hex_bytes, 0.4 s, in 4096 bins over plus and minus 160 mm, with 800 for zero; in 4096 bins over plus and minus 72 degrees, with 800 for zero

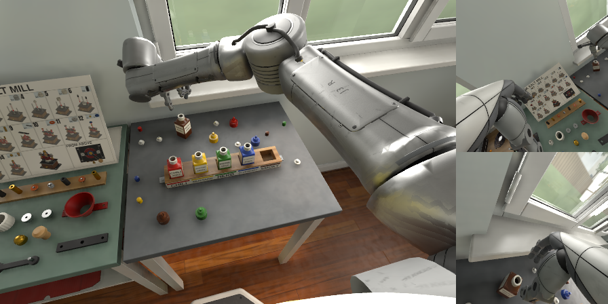R -173 488 620, 0 100 -1, 50 1 87, 56, tips 13 15 134, 26 87 136, 7 87 136, -11 44 71. L -586 175 183, 0 100 0, 23 0 -97, 104, tips 9 10 133, 25 -112 135, 7 -113 135, -11 -113 131. Base. Head -13 51. Camera 657, 0 78 63, 100 0 0

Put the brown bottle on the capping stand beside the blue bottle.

7FC7F99EE80080080075A8008008008008008008008008008008008007F9801802800800800000800800800800800800800800800800800800800800800800800
